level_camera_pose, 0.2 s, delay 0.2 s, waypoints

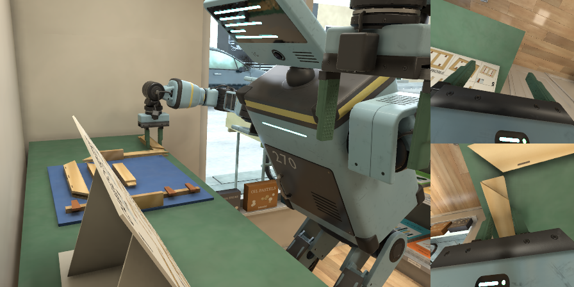R -226 371 1367, 0 100 0, -89 0 -46, 38. L 170 93 387, 0 100 0, 49 0 -87, 110. Base. Camera 388, 1 25 97, 100 -4 0
R443593592500600500411500454038 L542523347500600500549500413110 B500500500

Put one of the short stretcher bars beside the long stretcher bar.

R446593587500600500411500455028 L543523347 B500501500
